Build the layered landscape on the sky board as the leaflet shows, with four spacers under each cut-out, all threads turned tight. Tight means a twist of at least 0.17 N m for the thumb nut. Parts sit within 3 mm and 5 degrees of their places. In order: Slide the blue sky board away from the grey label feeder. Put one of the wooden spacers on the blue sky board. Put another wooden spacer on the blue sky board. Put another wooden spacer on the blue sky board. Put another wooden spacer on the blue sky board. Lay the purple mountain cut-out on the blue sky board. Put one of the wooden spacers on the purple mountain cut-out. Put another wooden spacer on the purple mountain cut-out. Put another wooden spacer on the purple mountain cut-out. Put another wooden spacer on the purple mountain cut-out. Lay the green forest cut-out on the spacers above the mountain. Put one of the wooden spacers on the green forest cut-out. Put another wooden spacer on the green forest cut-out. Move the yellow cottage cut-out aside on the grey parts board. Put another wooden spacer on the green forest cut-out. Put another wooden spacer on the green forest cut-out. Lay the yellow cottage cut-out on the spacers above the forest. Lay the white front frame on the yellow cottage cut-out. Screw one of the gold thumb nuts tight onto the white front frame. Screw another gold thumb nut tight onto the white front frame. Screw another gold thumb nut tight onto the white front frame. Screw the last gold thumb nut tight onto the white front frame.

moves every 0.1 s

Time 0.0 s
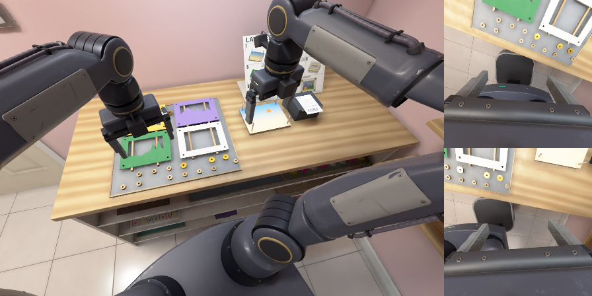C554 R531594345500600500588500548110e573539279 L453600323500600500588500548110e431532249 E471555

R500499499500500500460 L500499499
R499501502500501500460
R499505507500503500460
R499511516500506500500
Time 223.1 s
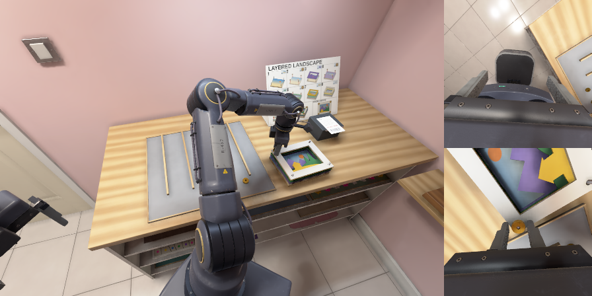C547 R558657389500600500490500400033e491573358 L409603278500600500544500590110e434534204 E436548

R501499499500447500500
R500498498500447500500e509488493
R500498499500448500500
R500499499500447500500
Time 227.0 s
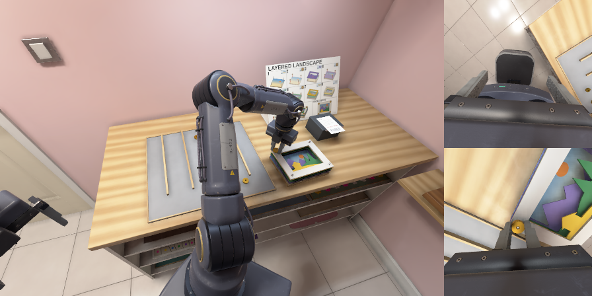C547 R558657389500600500575500434023e496566354 L409603278500600500544500590110e434534204 E436548

R500499499500554500500
R501499499500553500500e491515509
R501499499500553500500
R501499498500553500500e491515508
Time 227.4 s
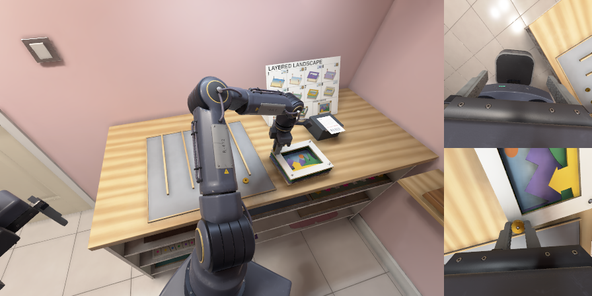C547 R558657389500600500495500400023e492572358 L409602278500600500544500590110e434534204 E436548

R501499498500554500500
R501499498500554500500
R501499498500551500500e493515506
R500499498500532500500
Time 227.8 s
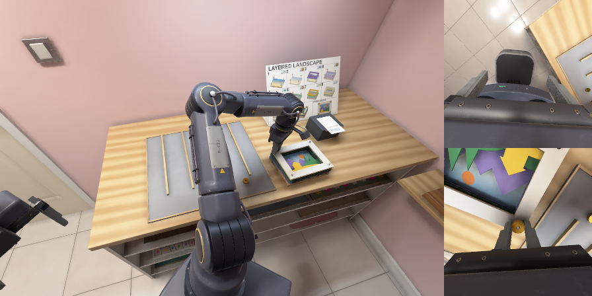C547 R558657389500600500426500432023e488578360 L409603278500600500544500590110e434534204 E436548

R500499498500513500500
hold
hold
R500499498500501500510
hold
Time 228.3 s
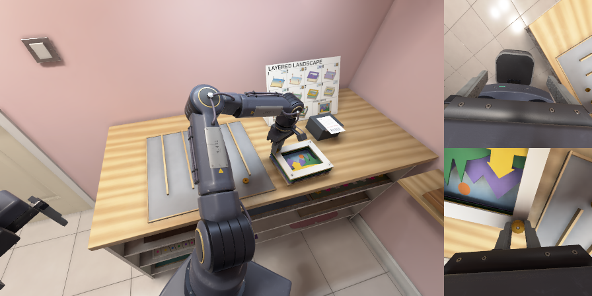C547 R558657389500600500420500440023e488579361 L409602278500600500544500590110e434534204 E436548

hold
hold
hold
hold
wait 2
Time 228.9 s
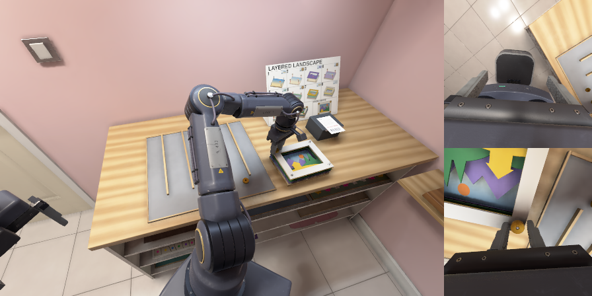C547 R558657389500600500419500441033e488579361 L409602278500600500544500590110e434534204 E436548

R501493499
R500486499
R497477496500498500500
R494474493500496500500
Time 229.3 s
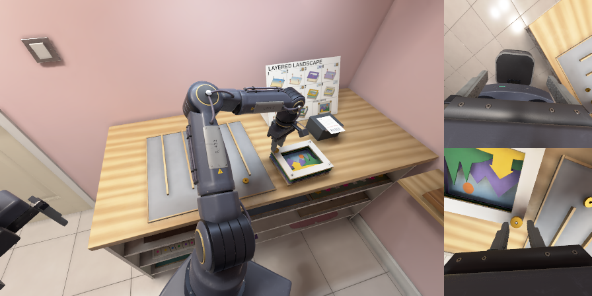C547 R557650388500600500420500439033e487575359 L409602278500600500544500590110e434534204 E436548

R493482492500490500500
R492491492500484500500e493490493
R491497491500482500500
R490499490500482500500
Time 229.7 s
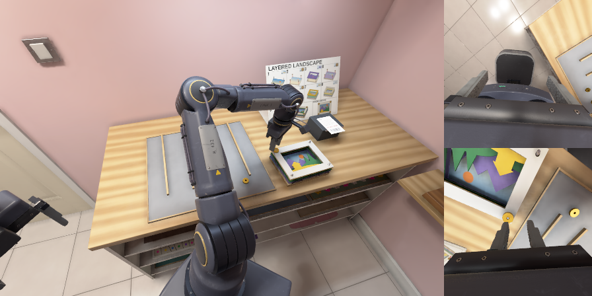C547 R554647385500600500436500423033e484570355 L409603278500600500544500590110e434534204 E436548

R489499489500481500500
R489498488500481500500
R489499488500482500500
R488499488500482500500e493490490
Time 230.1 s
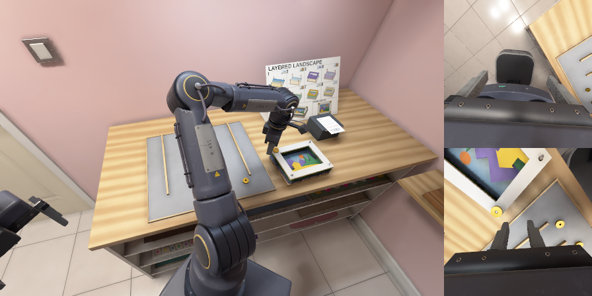C547 R549647381500600501457501410033e481564350 L409603278500600500544500590110e434534204 E436548

R488499489500482500500e492491489
R489499489500482500500
R489499489500482500500
R489499488500482500500
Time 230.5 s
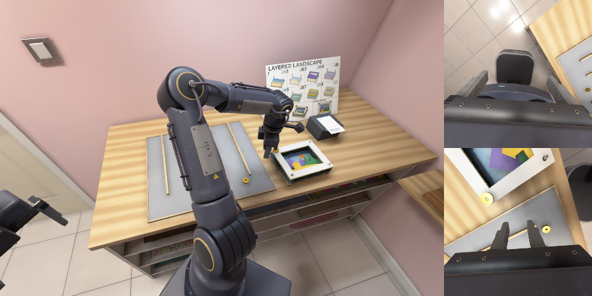C547 R543646376500600501487501401033e478559345 L409602278500600500544500590110e434534204 E436548

R488499488500482501500
R488499488499482500500
R489500489499482500500
R488500489500482500500e496491487
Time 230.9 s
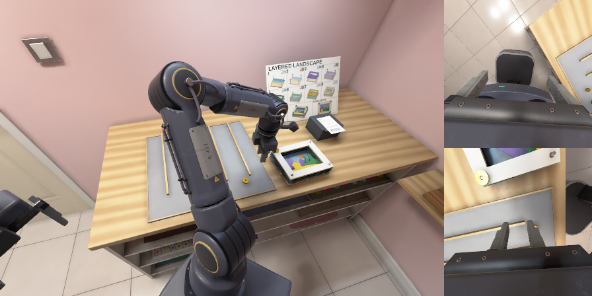C547 R538647371500600500515500401033e477553338 L409602278500600500544500590110e434534204 E436548

R489499489500482500500e495491487
R489499489500482500500e497490487
R490500489500482500500e499490486
R490502489500482500500e501491487
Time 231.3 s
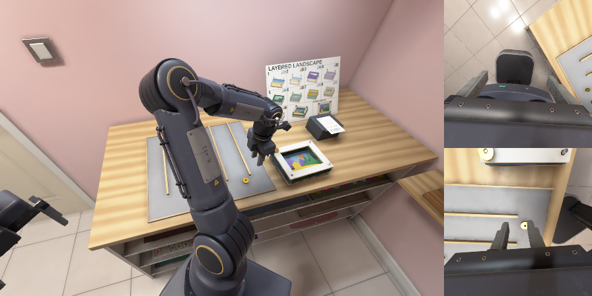C547 R533647367500600500541500409033e476549332 L409603278500600500544500590110e434534204 E436548

R491502490500482500500e502491488
R491503491500482501500e503492489
R492504492500482500500e504493490
R492505492500482500500e504493491
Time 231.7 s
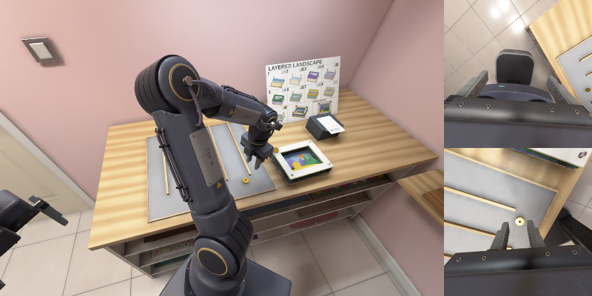C547 R529649364500600500565500424033e477545327 L409602278500600500544500590110e434534204 E436548

R492507491500484500500
R492511491500487500500
R492521491500493500500
R493528492500498500500
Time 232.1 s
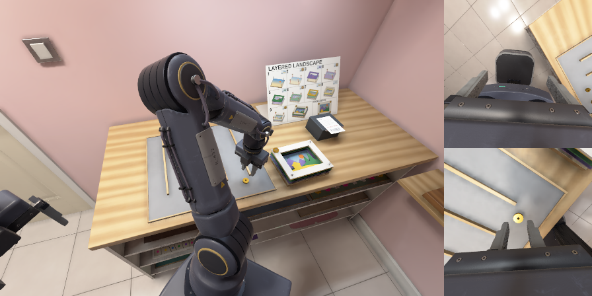C547 R525657361500600500576500435033e479544326 L409603278500600500544500590110e434534204 E436548

R496525495
R498517497
R500508498
hold
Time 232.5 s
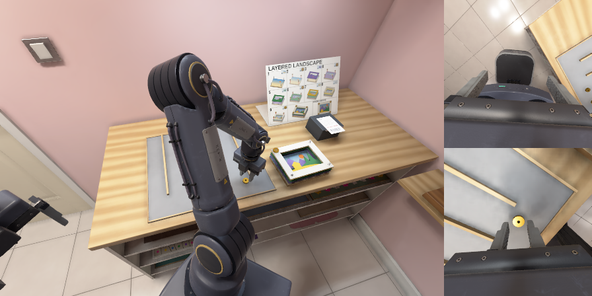C547 R524663360500600500576500435033e482546330 L409603278500600500544500590110e434534204 E436548

hold
hold
R500502498
R500506498
R501511498
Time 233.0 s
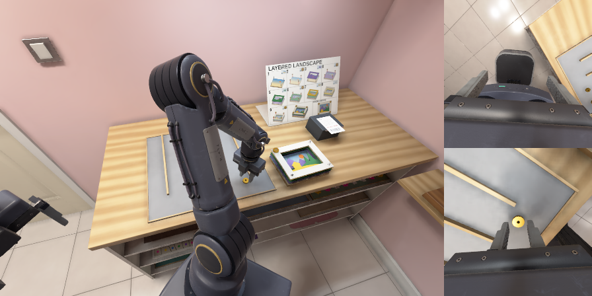C547 R524665360500600500576500435033e482546332 L409603278500600500544500590110e434534204 E436548

R501513498
R500511498
R500508499
hold
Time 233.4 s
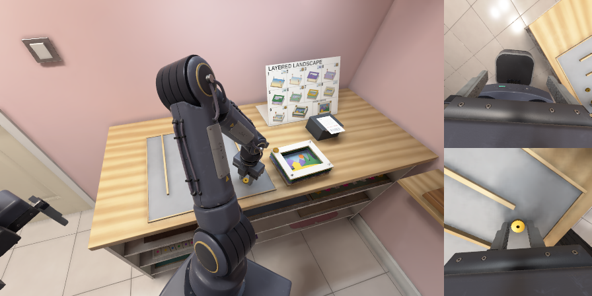C547 R524670359500600500576500435033e484549335 L409603278500600500544500590110e434534204 E436548

hold
R500499499
R500499499500500500467
hold
hold
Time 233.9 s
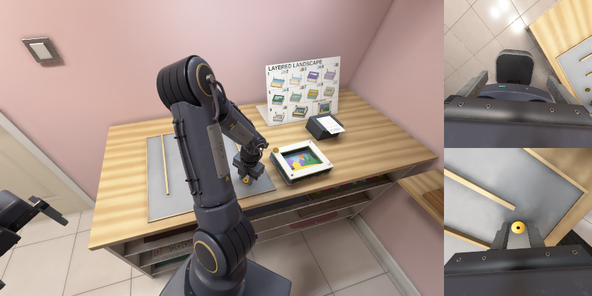C547 R524670359500600500576500435033e484549336 L409603278500600500544500590110e434534204 E436548

hold
hold
hold
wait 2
R501493499
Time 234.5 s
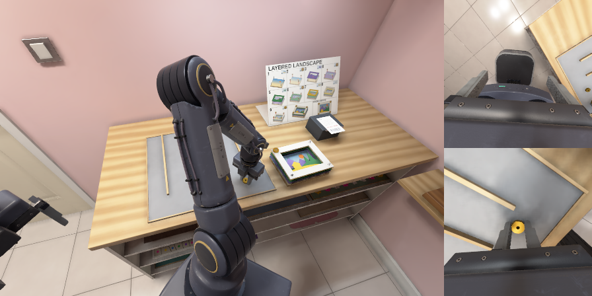C547 R524670359500600500576500435023e484549336 L409603278500600500544500590110e434534204 E436548

R501484499
R500469499e492487477
R502459499e489485471
R511459500500498500500e495488477
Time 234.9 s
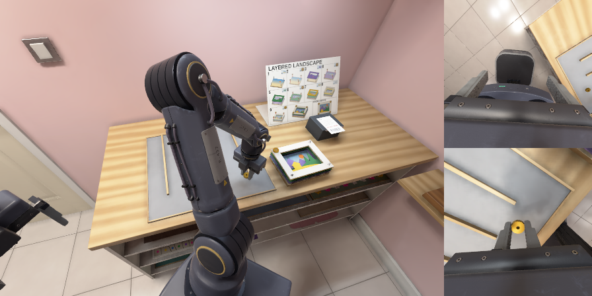C547 R525658359500600500576500435023e481544327 L409603278500600500544500590110e434534204 E436548

R521465501500495500500e504492487
R524478502500489500500e515494495
R523489502500484500500e522494498
R524495503500482500500e527495499
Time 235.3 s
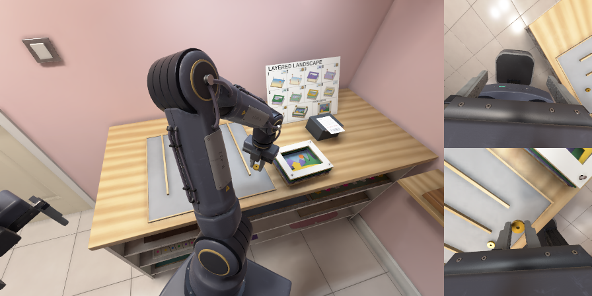C547 R534648361500600500585500447023e486540323 L409603278500600500544500590110e434534204 E436548

R525496503500481500500e530496499
R528497503500481500500e532497500
R530498503501481500500e530499503
R532499504501481500500
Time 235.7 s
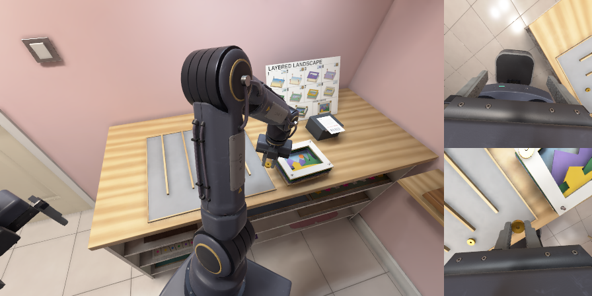C547 R545647362499600500596501474023e500539323 L409602278500600500544500590110e434534204 E436548

R532499504500481499500
R531499503500482499500
R532499503500481500500
R531499503500481500500
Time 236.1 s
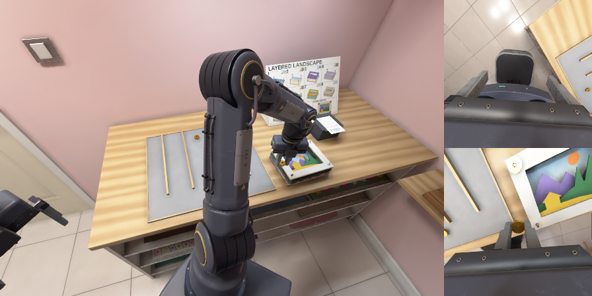C547 R559647364499600499600501502023e505544331 L409603278500600500544500590110e434534204 E436548

R532499504501481500500
R532499504501481500500
R532499503500481500500
R531499503500481499500
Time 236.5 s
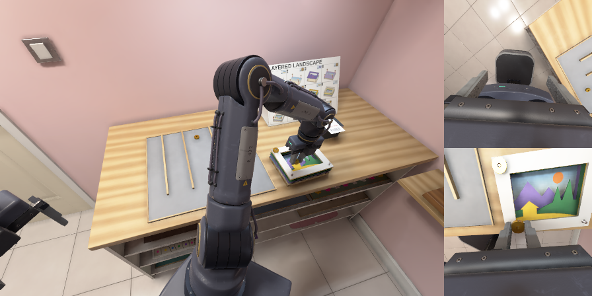C547 R572647366499600499595501531023e511550339 L409603278500600500544500590110e434534204 E436548

R531499503501481499500
R531499504501481500500
R531499504500482500500
R531500503500481500500
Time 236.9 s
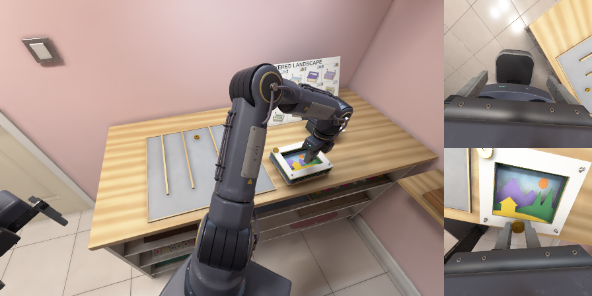C547 R586647368499600499583501556023e519557344 L409603278500600500544500590110e434534204 E436548

R531500503500481500500
R531499503501482499500
R531499503501482499500
R529499503500483500500e522519506
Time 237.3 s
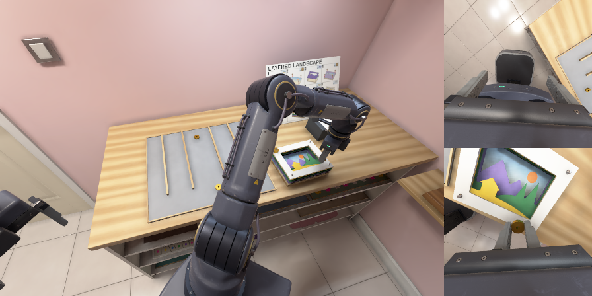C547 R600647370500600499563500577023e529564347 L409602278500600500544500590110e434534204 E436548

R525499503500484500500e520518504
R518499502501488500500e515513501
R511499501501493500500e510507500
R505499500
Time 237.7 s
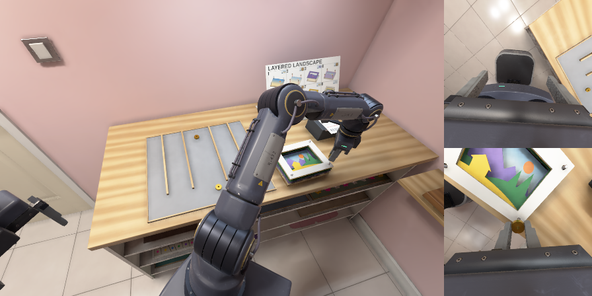C547 R608647371499600500548501588023e536570348 L409602278500600500544500590110e434534204 E436548

R502499499
hold
hold
hold
R500504499
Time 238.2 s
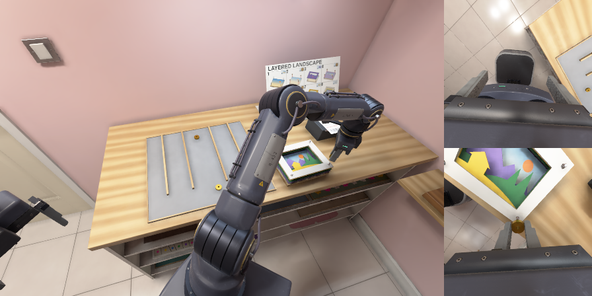C547 R609648371500600500548500588023e537570348 L409603278500600500544500590110e434534204 E436548

R500509498
R500513498
R501513498
R501513498
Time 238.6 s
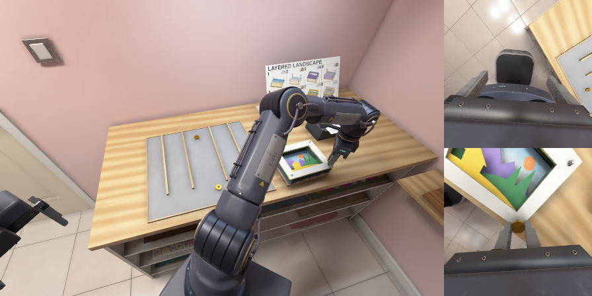C547 R609653371500600500548501588023e538572348 L409603278500600500544500590110e434534204 E436548

R500510499
R499506499
R500505499
hold
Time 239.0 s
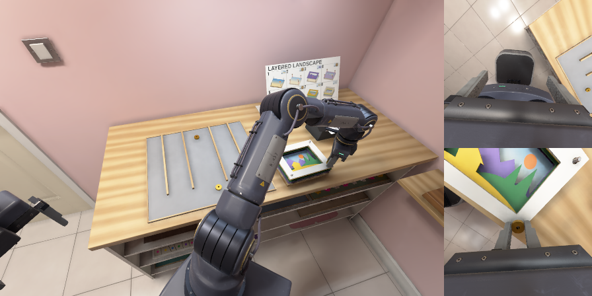C547 R609656371500600500548500588023e538573349 L409603278500600500544500590110e434534204 E436548

hold
hold
R500501499500522500500
R500501499500544500500
R500501499500553500500e495509508
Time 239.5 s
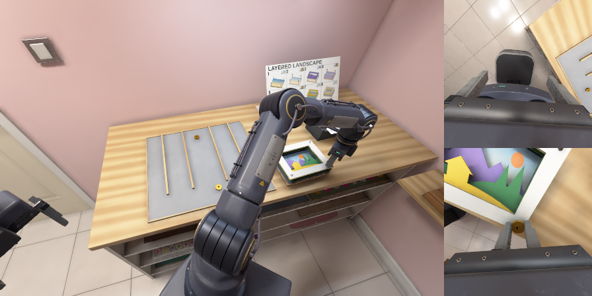C547 R609656371500600500572500569023e538574350 L409603278500600500544500590110e434534204 E436548

R499501499500554500500
R499501499500554500500
R499501499500554500500
R500501499500555500500e496510507
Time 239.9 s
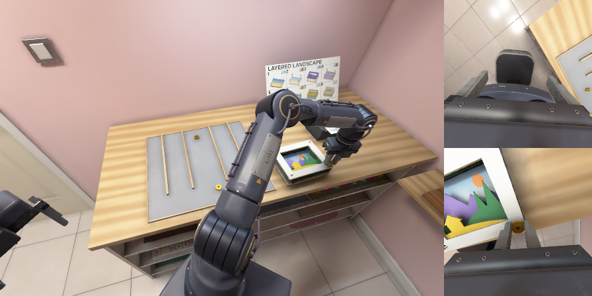C547 R609656371500600500600500496023e536577353 L409603278500600500544500590110e434534204 E436548

R499501499500555500500
R499501499500554500500
R499501499500554500500
R499501499500553500500e497511507
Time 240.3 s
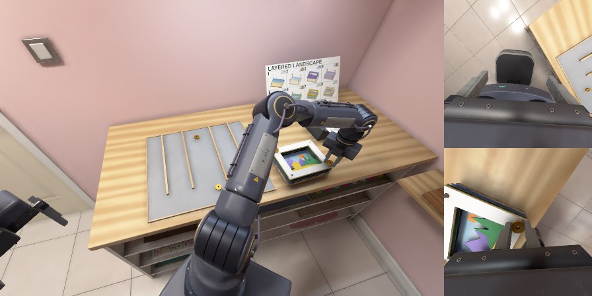C547 R609656371500600500566500425023e534580355 L409602278500600500544500590110e434534204 E436548

R499501499500555500500
R499501499500554500500
R499501499500553500500
R499501499500555501500e498511506
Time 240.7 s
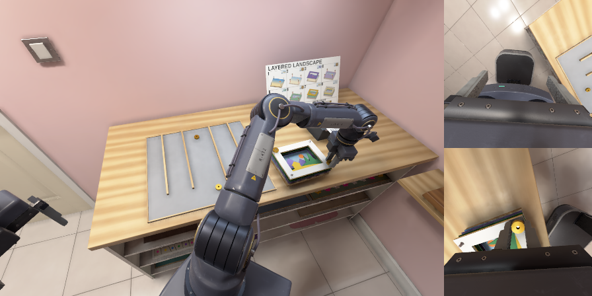C547 R609656371500600500502500400023e533583357 L409602278500600500544500590110e434534204 E436548

R499501499500555501500
R499501500500554500500
R499501500500553500500
R499500500500555500500e499509504
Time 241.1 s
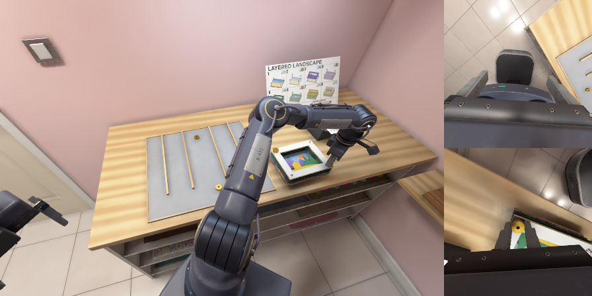C547 R609656371500600500422500437023e532586359 L409603278500600500544500590110e434534204 E436548

R499500500500554500500
R499500500500554500500e499510504
R499500500500554500500
R499500500501553500500
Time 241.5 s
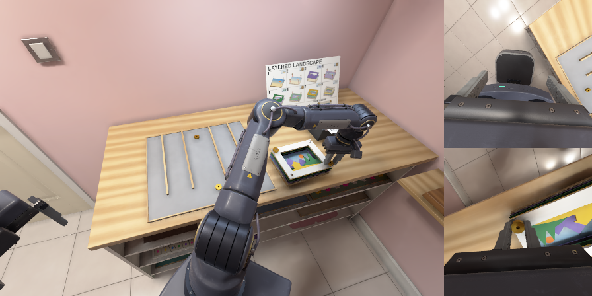C547 R609656371500600500401501512023e532590360 L409602278500600500544500590110e434534204 E436548

R499500500501554500500e500507503
R500500500500552500500
R500500500500549500510e500509503
R500500499501531500500
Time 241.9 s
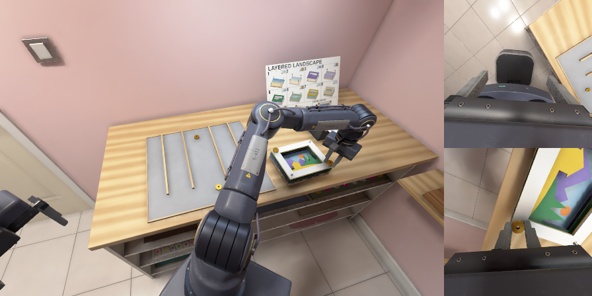C547 R609656371500600500438500579023e532593361 L409602278500600500544500590110e434534204 E436548

hold
R500500499500502500500
hold
hold
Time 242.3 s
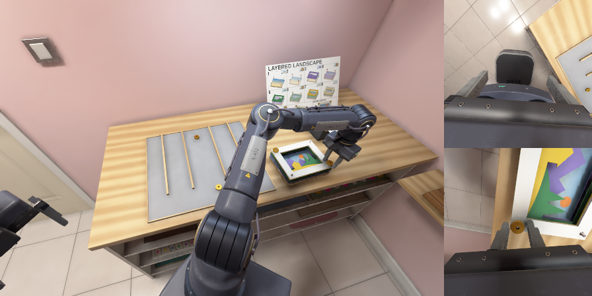C547 R609657371500600500447500585033e531593361 L409603278500600500544500590110e434534204 E436548

R500499499500496500500
R500499499500477500500
R500499499500456500500
R500499499500447500500e501495498
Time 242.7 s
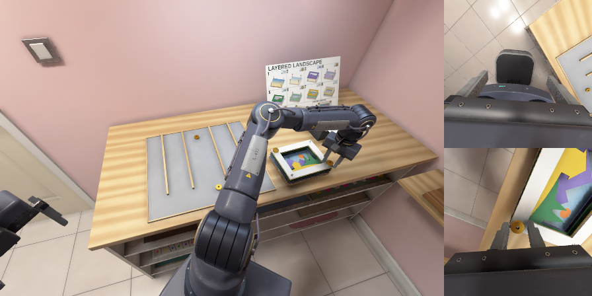C547 R609657371500600500422501562033e532592361 L409603278500600500544500590110e434534204 E436548

R500499499500446500500
R500499499500446500500e501495498
R500499499500446501500
R500499499500446501500
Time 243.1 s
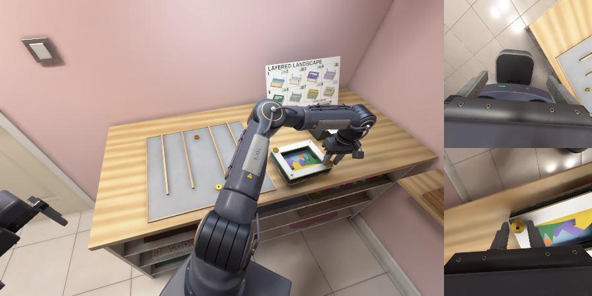C547 R609656371500600500400500495033e532589360 L409602278500600500544500590110e434534204 E436548

R500499499501446500500e501494497
R499499499501445500500
R499499499500446500500
R500498499500446500500e502494497
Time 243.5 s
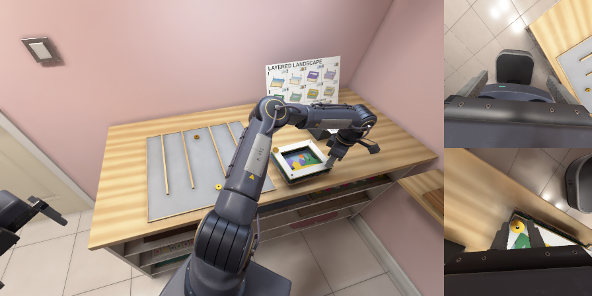C547 R609656371500600500444500417033e533585358 L409602278500600500544500590110e434534204 E436548

R500499499500446500500
R500500499500445500500
R500499499500447500500
R500499499500446500500e502495497
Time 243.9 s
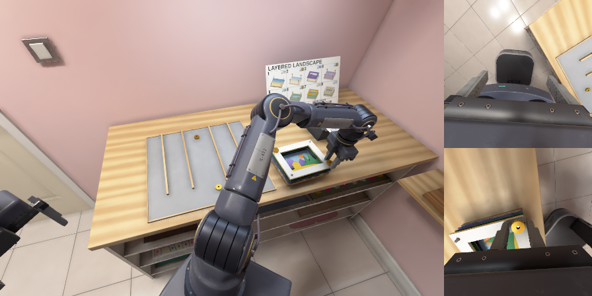C547 R609656371500600500522500402033e534582356 L409602278500600500544500590110e434534204 E436548

R500499499500446500500
R500499499500445500500
R500499499500446500500
R500499499500446500500e502495496
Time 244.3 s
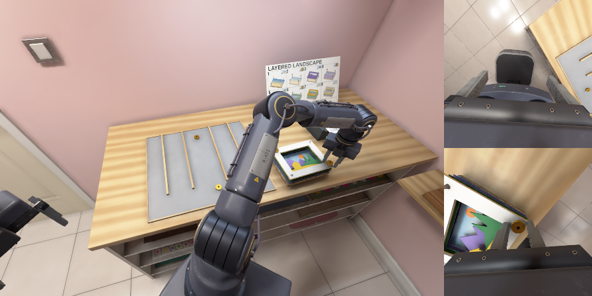C547 R609657371500600500586500449033e535579354 L409603278500600500544500590110e434534204 E436548

R500499499500445500500
R500499499500446500500
R500499499500445500500
R500499499500445500500e503494495
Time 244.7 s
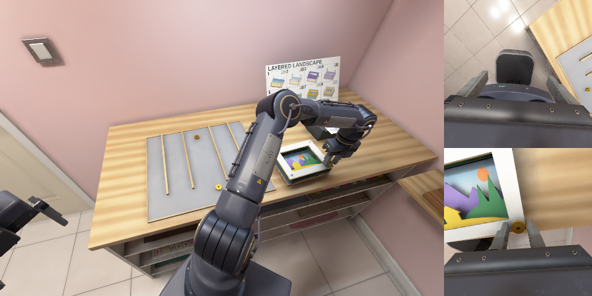C547 R609656371500600499595500530033e536576352 L409603278500600500544500590110e434534204 E436548

R500499499500447500500
R499499499500447500500
R500499499501446500500
R500499499501446500500e504495494
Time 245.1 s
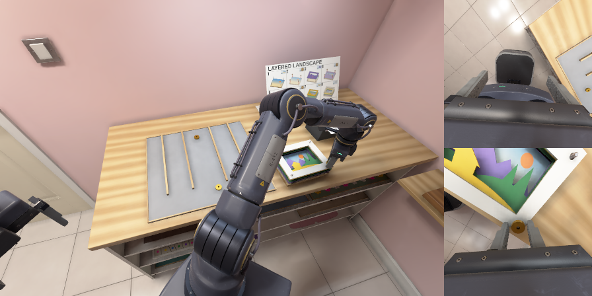C547 R609656371500600500544500590033e538573349 L409603278500600500544500590110e434534204 E436548

R500499499500449500500
R500499499500469500500
R500499499500489500500
hold
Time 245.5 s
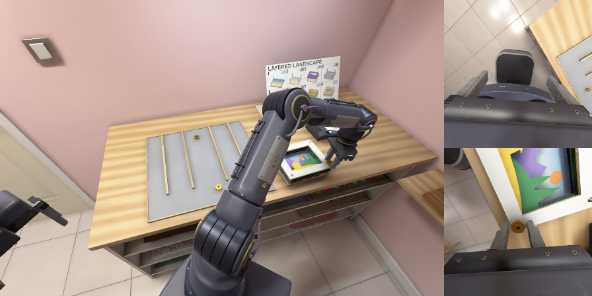C547 R609656371500600500496500600033e539571347 L409602278500600500544500590110e434534204 E436548

R499499500500500500467
hold
R500499499
hold
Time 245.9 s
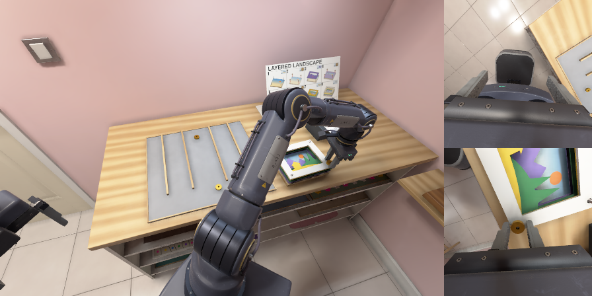C547 R609656371500600499496501600024e539571347 L409602278500600500544500590110e434534204 E436548

hold
hold
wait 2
R500499499500523500500
R500499499500546500500
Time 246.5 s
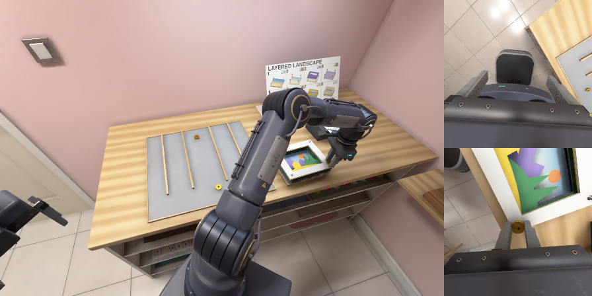C547 R609656371500600500509500600023e539572348 L409602278500600500544500590110e434534204 E436548

R500499499500554500500e495508508
R500499499500554500500
R500499499500555499500
R500499499500556499500
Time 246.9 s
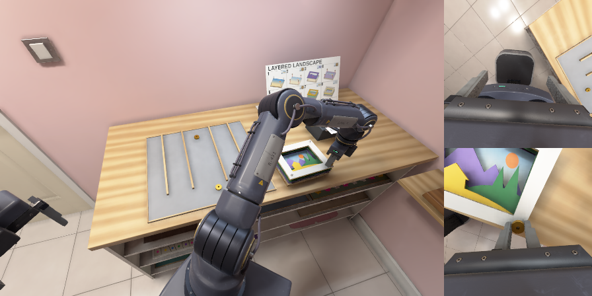C547 R609656371500600500579500561023e537575351 L409602278500600500544500590110e434534204 E436548

R500499499500555500500e496510508
R500499499500554500500
R500499499500554500500
R500499499500555500500
